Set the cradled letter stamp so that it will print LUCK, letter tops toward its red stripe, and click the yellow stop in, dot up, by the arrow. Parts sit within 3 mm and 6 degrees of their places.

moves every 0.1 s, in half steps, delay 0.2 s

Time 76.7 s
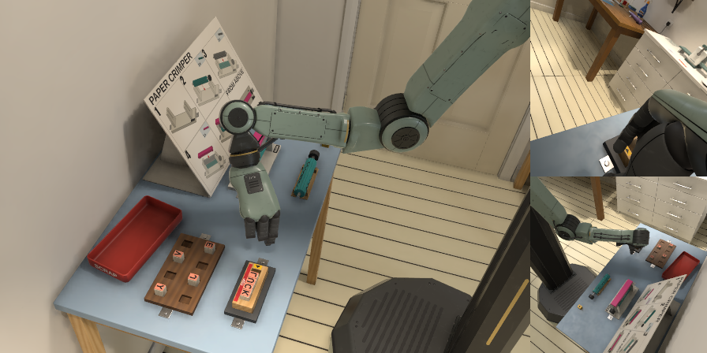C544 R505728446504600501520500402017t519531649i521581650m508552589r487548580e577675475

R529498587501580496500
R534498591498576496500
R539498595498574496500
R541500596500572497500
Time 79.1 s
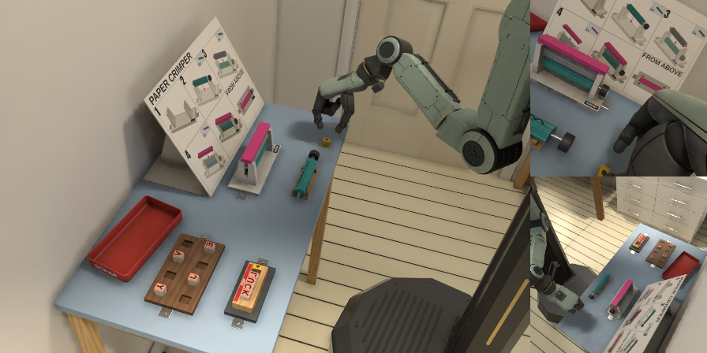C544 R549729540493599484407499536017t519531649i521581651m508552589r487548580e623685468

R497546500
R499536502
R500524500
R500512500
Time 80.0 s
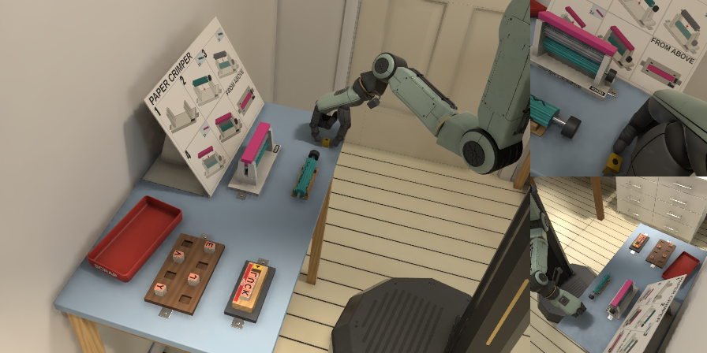C544 R549741540493599484407500536017t519531649i521581651m508552589r487548580e624685468

Rt500505500i500493500
Rt500504500i501493500
Rt500504500i501495500
Rt500505499i501494498m500500499
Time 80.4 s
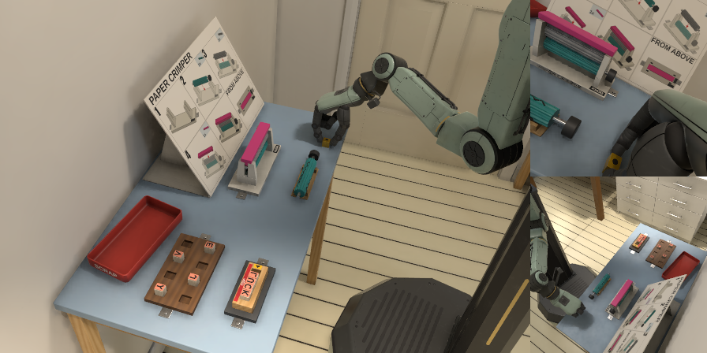C544 R549741540493599484407499536007t519537649i521574651m508552589r487548580e624685468

Rt501511497i502489496m500500496r500500497
R500500500t502516495i503484494r500500496
R500490500498500499500m500500496
R498476496t502517495i502483494m500500496r500500497
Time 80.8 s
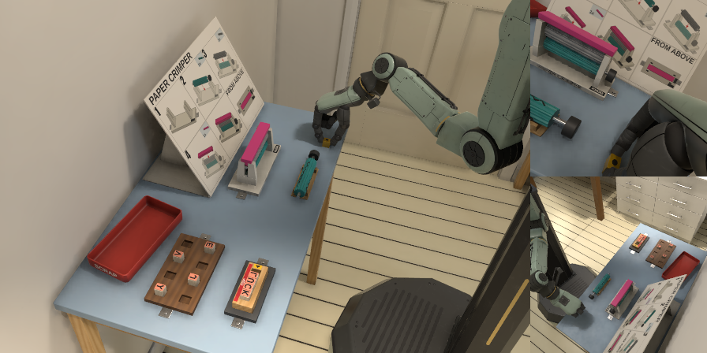C544 R549741540493599484407500536005t519538649i522571651m508553587r487548578e624685468

R485446476m500500496r500500497
R469422452t502516495m500500496r500500497
R459422434i503484495m500500496r500501497
R452434424m500500496r500501497
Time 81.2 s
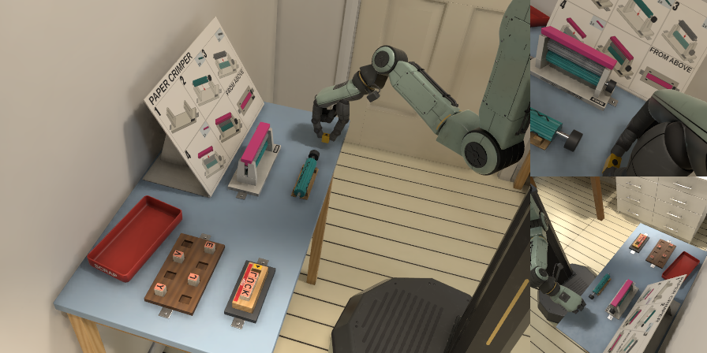C544 R547732537494598484407500536005t519538649i521571650m508553582r487548574e624685467

R450440420
R449442419i502483494m500501497r500501497
R450448417
R451454413
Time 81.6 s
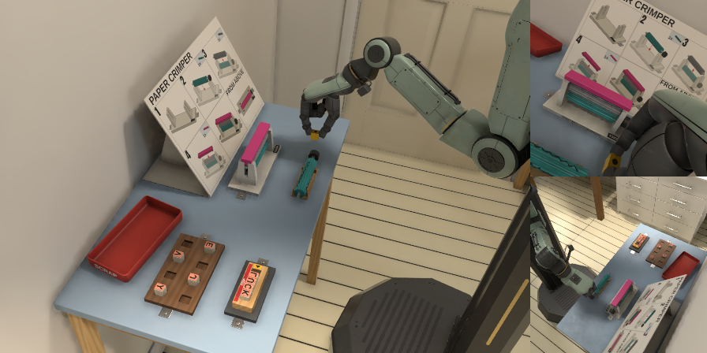C544 R536717520494599484407500536005t519538648i522572651m508553577r487549570e629684465

R452464411499498502500r500502499
R455474411
R457484410497498500500
R459490409
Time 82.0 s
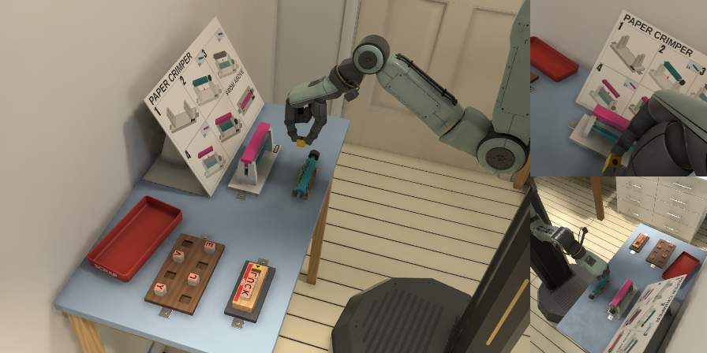C544 R526708501494599485407500536005t519538649i521571651m508554576r487551568e631684469

R460496407
R459502404
R462510401499498502500
R465520401
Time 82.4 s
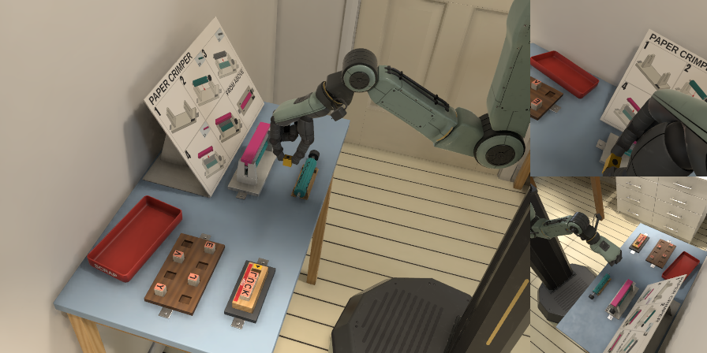C544 R517706480495599484407501535005t519538649i521571651m508554576r487552568e628685473

R469534402
R473544402
R475550404
R475552404
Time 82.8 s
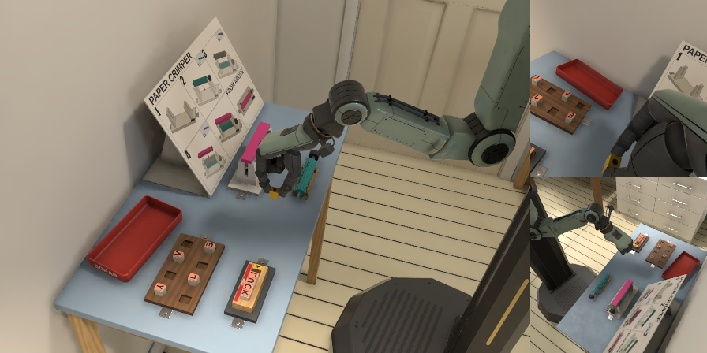C544 R509712458494599484406500535005t519538649i521571651m508554576r487552568e623685475

R477550408
R475546411499498502500
R477536425
R481522446498498499500
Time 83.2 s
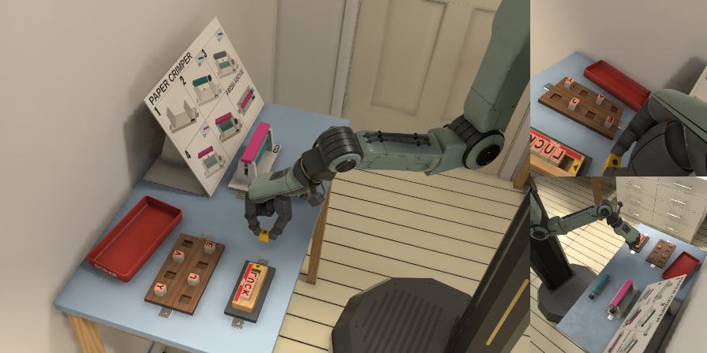C544 R503724434494599484406500534005t519538649i521571651m508554576r487552568e613685472

R486516469
R494520488
R500522500
R500520503
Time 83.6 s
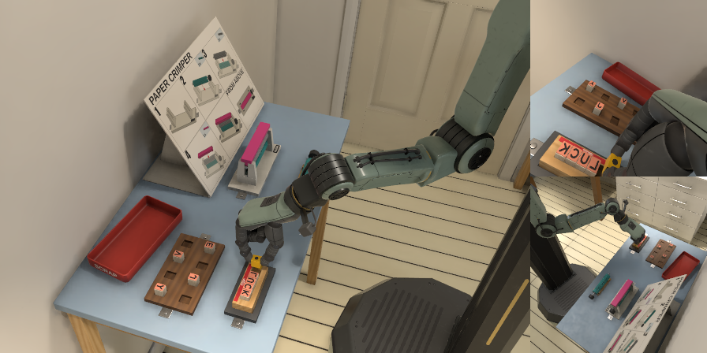C544 R500728426495599484406501534005t519538649i521571651m508554576r487552568e609684469

R500514500
hold
hold
hold
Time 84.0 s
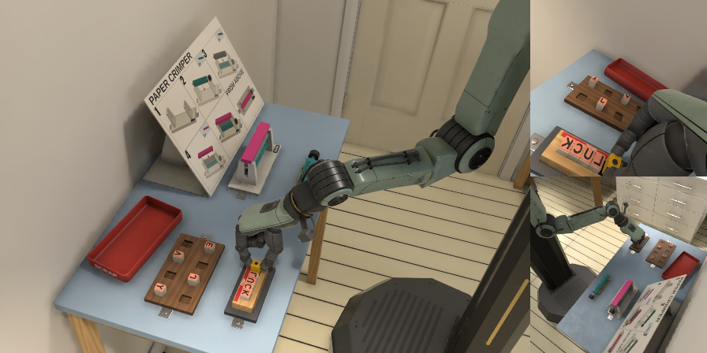C544 R500732426495598483406501534005t519538649i521571651m508554576r487552568e609684469

hold
R498504499500504503500
hold
R500504497
R498504499t504516496
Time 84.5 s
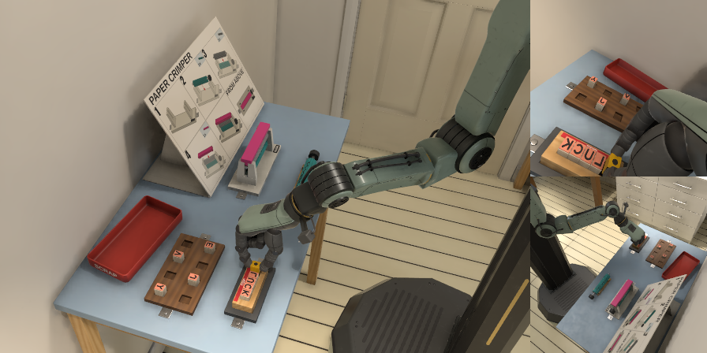C544 R500733426494598484406500535005t519538649i521571651m508554576r487552568e609684469

R498504499
R500504500
R500506500
R500508500
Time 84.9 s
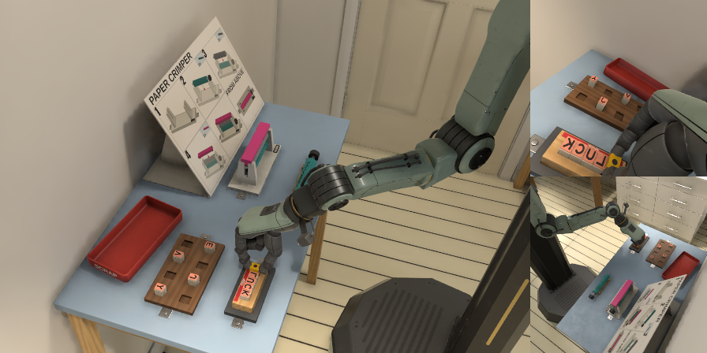C544 R500733426493598484406500535006t520538649i521571651m508554576r487552568e609684469

R500506500
R500504500
R500506500
hold
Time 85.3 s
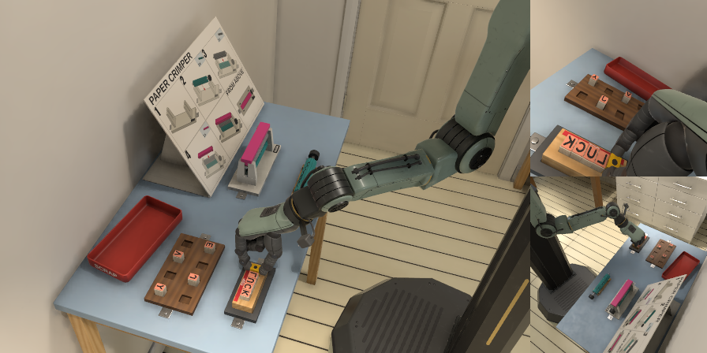C544 R500735426493598484406500535006t521538649i521571650m508554576r487552568e609684469

hold
R500500500t502516495i503484495
hold
hold
Rt501508498i501492497
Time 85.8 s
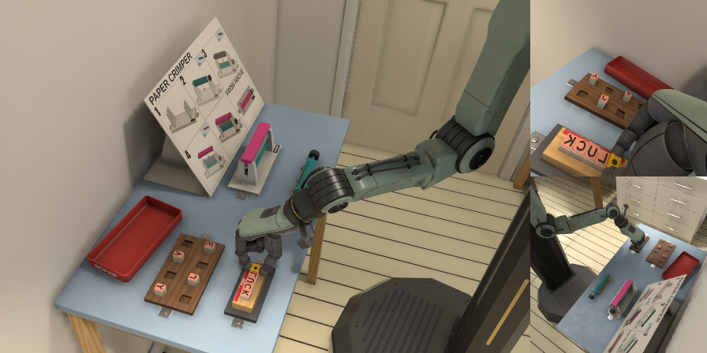C544 R500735426493598484406500535006t520538649i521571650m508554576r487552568e609684469

Rt500499500i499500500
hold
Rt500499500i499500500
Ri500500499
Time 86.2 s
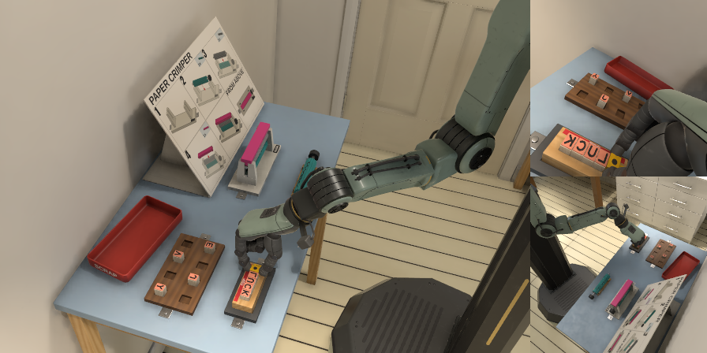C544 R500735426493598484406500535008t520537649i521573651m508554576r487552568e609684469

Rt500499500i500501499
Rt501495500i500505500m500500501r500500501
Rt500494500i499508500m500500502r500498505
Rt499497500i499505500m500499508r500499506
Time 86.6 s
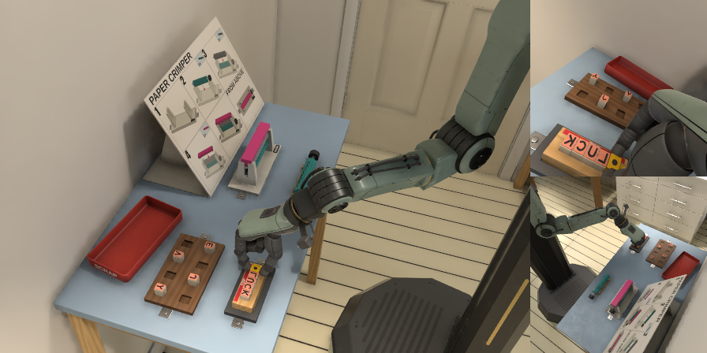C544 R500735426493598484406500535009t520535649i521573650m508554576r487552568e609684469

Rt499501500m500499506r500499506
R500494500i500499500m500497506r500499506
R500486500t500502500m500498505r500498505
R507482498504500498500r500498504
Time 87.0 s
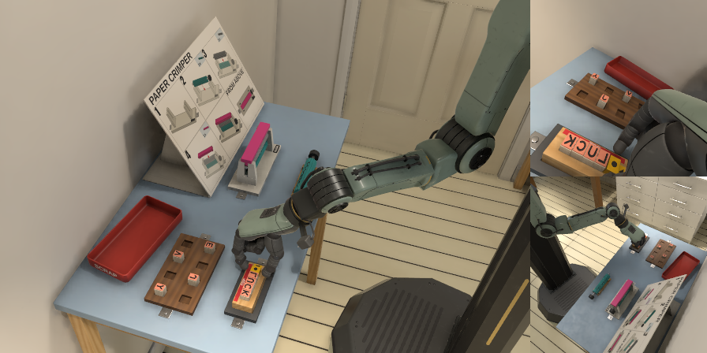C544 R500735426493598484406500535016t520531649i520580650m508553582r487551574e609684469

R516482492512500494500r500499502
R524486488519500492500m500501502
R528494486523500490500
R522500487519500492500m500501502
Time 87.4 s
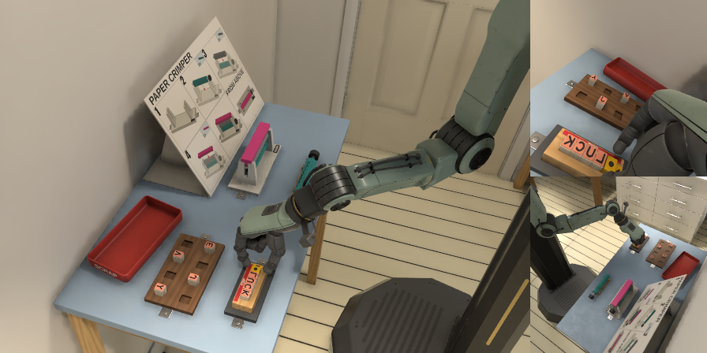C544 R502732425495599487406500535013t520533649i520579650m508550587r487548579e608684468

R510502493m500501502
R503504500
hold
R499500502500500500500
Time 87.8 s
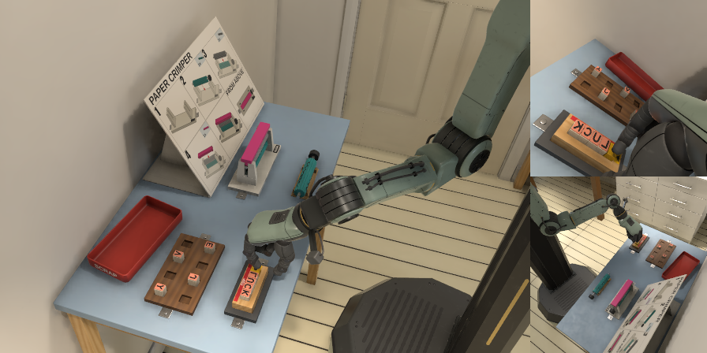C544 R506731423500600500407500535013t520533649i520579650m508551589r487548579e606684465

hold
hold
R500502500
R500506500
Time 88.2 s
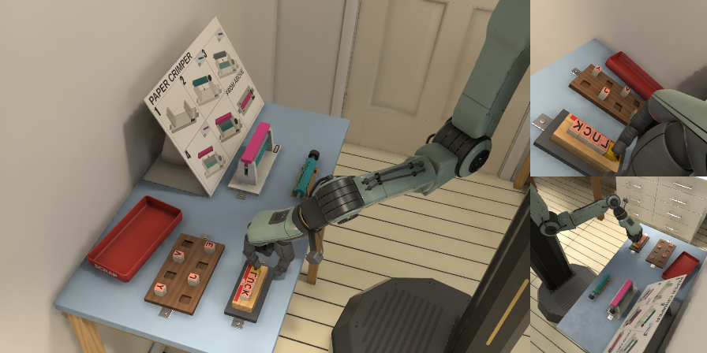C544 R506732424500600500407500535014t520533649i520579650m508552590r487548579e606684465

R500510500
R500512500
R501514498
R503518500
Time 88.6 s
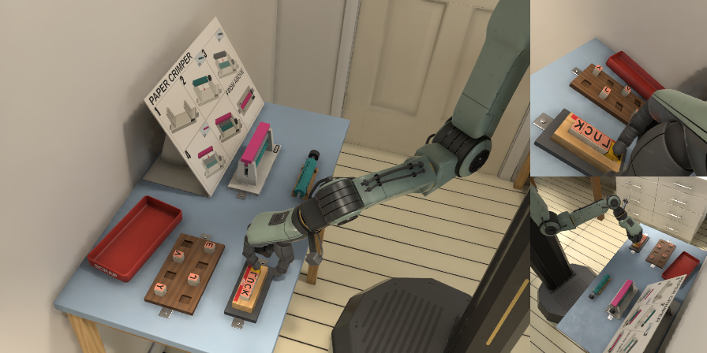C544 R506733423500600500406500535013t520533649i521578650m508552590r487548579e606684465

R503522502
R503522502i500502500
R500500500501500498500
R503500500
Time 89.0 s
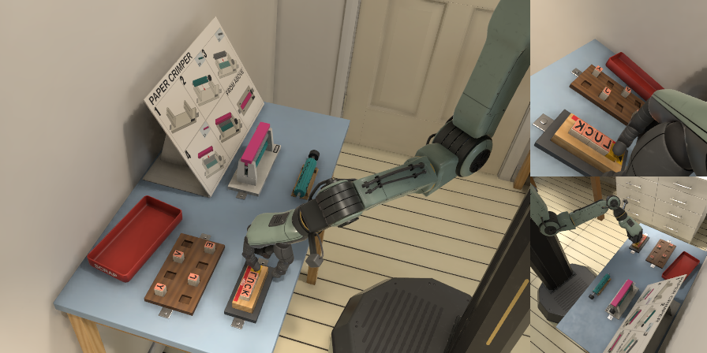C544 R506733423498600500407498536013t520533649i521577650m508552590r487548579e607684465

R500502500500500497500
hold
hold
R500502500
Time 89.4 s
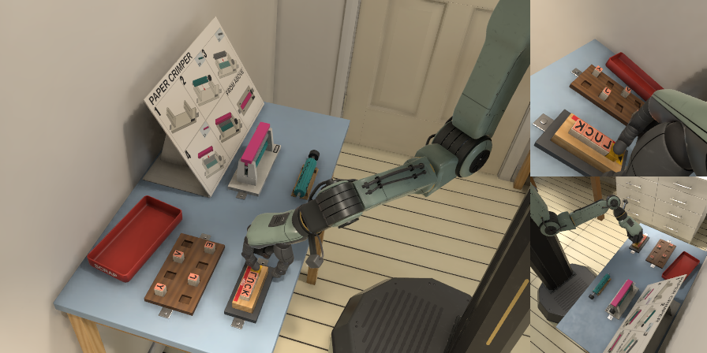C544 R506733423499600500407499535014t520533649i521579650m508552590r487548579e607684465

R500502500
R503492500500500497500i499500501
R503476500
R502450501500500497500
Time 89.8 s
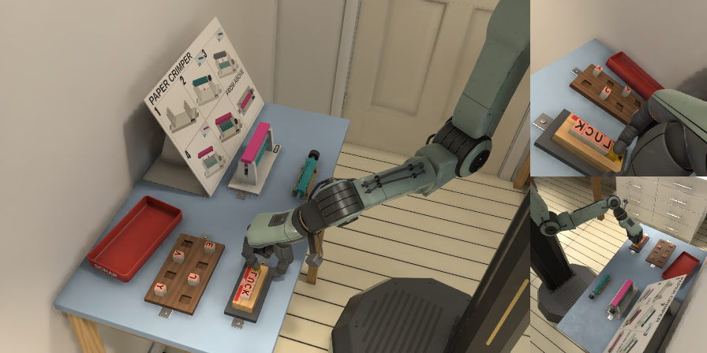C544 R506732423500600500406500535014t520533649i520580650m508552590r487548579e606684465

R505428504
R512422504i500499499
R516426505
R516442505
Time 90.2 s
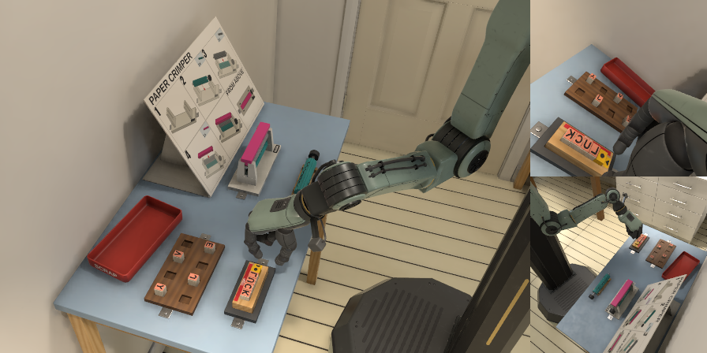C544 R507721424501600500407501535014t520533649i520579651m508552590r487548579e605683465

R515460504i500501500
R509480502
R502494501
hold
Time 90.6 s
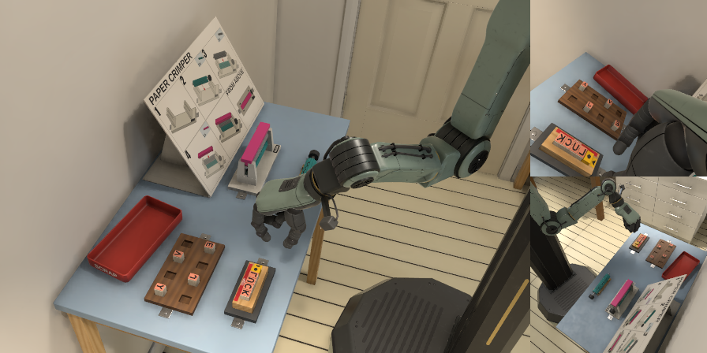C544 R511710425501600500406501535013t520533649i520579650m508552590r487548579e605683464

hold
hold
hold
hold
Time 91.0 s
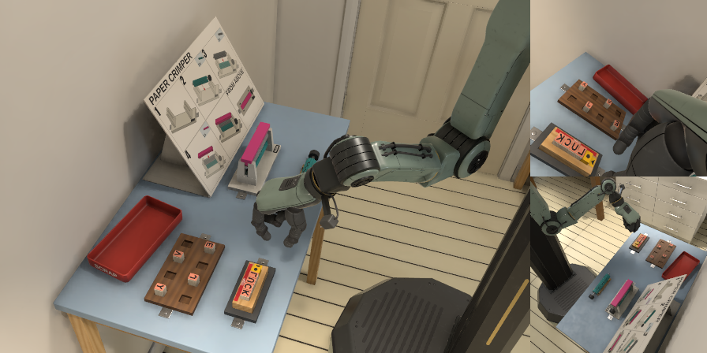C544 R511710425501600500406501535014t520533649i521579650m508552590r487548579e605683464

hold
hold
hold
hold
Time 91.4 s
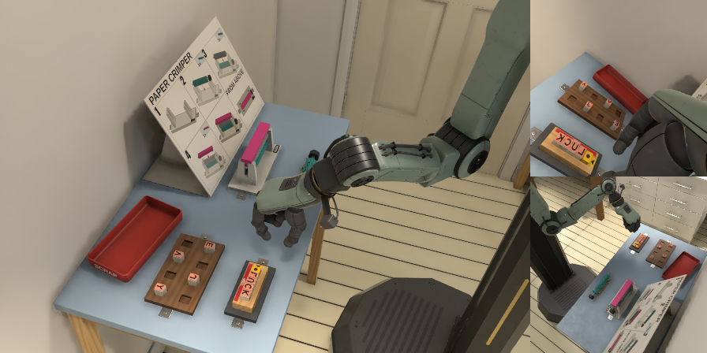C544 R511710425501600500406501535014t520533649i521579650m508552590r487548579e605683464

hold
hold
hold
hold
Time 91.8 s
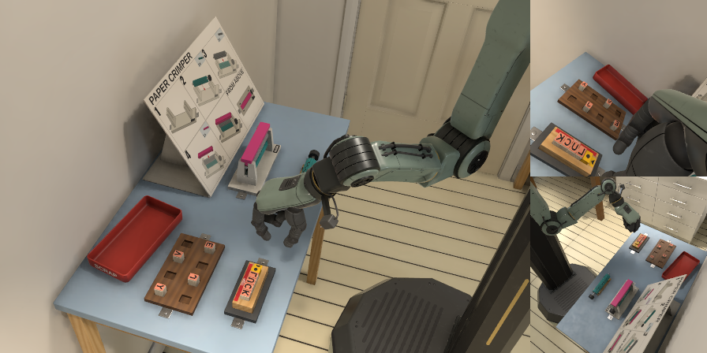C544 R511710425501600500406501535014t520533649i521579650m508552590r487548579e605683464

done
